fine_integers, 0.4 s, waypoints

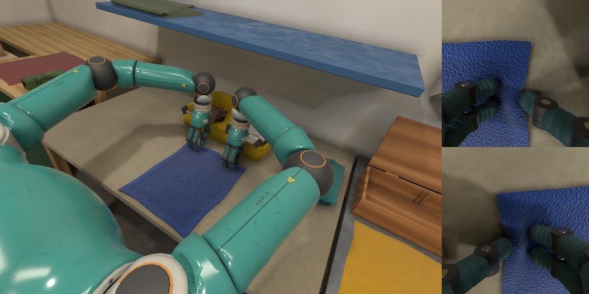R 588 -79 819, -3 -1 -100, -100 1 3, 16, tips 0 -12 146, 12 21 147, -12 21 147. L 592 71 818, -4 0 -100, 100 -1 -4, 19, tips 0 12 145, 12 -23 146, -12 -23 147. Base. Camera 55 -318 1342, 68 38 -62, 55 -83 10
58835,-7904,81857,21915,-22114,-238,1584,0,-1168,14563,1152,2118,14731,-1151,2133,14699,59154,7099,81766,-22142,-21968,449,1860,0,1249,14550,1152,-2323,14606,-1151,-2317,14665,0,0,0

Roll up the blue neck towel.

59044,-7934,81361,21914,-22148,-159,750,0,-374,14569,1152,1944,14719,-1151,1958,14685,59332,7075,81280,-22138,-22023,393,1129,0,454,14553,1151,-2386,14672,-1151,-2225,14664,-4,-15,-1
